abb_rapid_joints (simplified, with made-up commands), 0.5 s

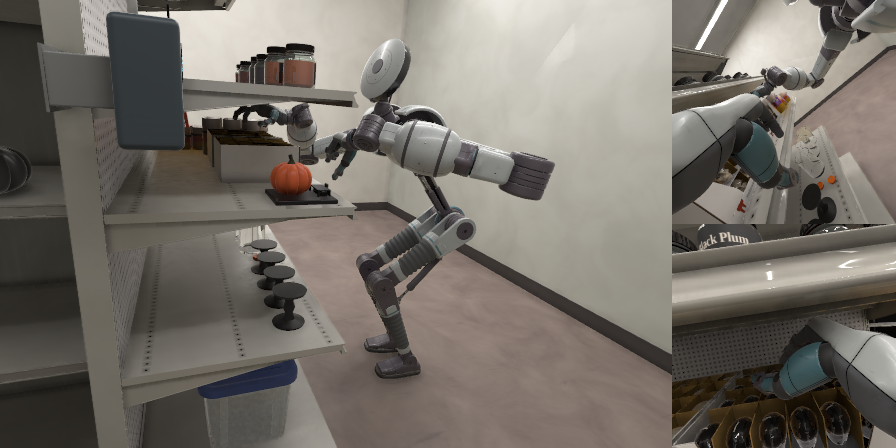R joints 93 47 -47 139 18 -67 99, 692 -30 1104, 55 66 -52, 81 -25 53, 60, tips 62 30 150, 30 90 154, 6 130 154. L joints 142 112 -98 141 143 -49 -66, 420 281 1002, 30 -45 -84, -16 85 -51, 43, tips 21 -14 154, 21 -101 155, 8 -54 93. Torso joints 298. Camera 682 1632 1217, -20 -94 -29, -98 19 7
T_ROB_R: MoveAbsJ [92.7,47.4,-46.8,138.9,18.0,-67.2,98.9], v10, fine, tool0;
T_ROB_R: g_MoveTo 59.8;
T_ROB_R: Set_thumb [61.5,29.7,149.7];
T_ROB_R: Set_index [29.7,89.6,154.4];
T_ROB_R: Set_middle [5.8,130.3,154.5];
T_ROB_L: MoveAbsJ [142.3,111.6,-97.8,140.8,142.7,-49.5,-66.1], v10, fine, tool0;
T_ROB_L: g_MoveTo 43.0;
T_ROB_L: Set_thumb [21.2,-14.4,153.6];
T_ROB_L: Set_index [21.4,-101.2,154.6];
T_ROB_L: Set_middle [8.3,-54.4,92.9];
Set_torso [297.6];

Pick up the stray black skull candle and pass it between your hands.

T_ROB_R: MoveAbsJ [92.7,53.8,-43.5,139.6,40.2,-52.8,96.0], v150, fine, tool0;
T_ROB_R: g_MoveTo 59.5;
T_ROB_R: Set_thumb [61.3,29.8,149.3];
T_ROB_R: Set_index [29.7,89.5,154.4];
T_ROB_R: Set_middle [5.7,130.2,154.5];
T_ROB_L: MoveAbsJ [133.1,107.0,-107.8,140.8,128.5,-43.6,-70.5], v300, fine, tool0;
T_ROB_L: g_MoveTo 42.6;
T_ROB_L: Set_thumb [21.1,-14.8,153.6];
T_ROB_L: Set_index [21.1,-101.0,154.6];
T_ROB_L: Set_middle [8.3,-54.4,93.0];
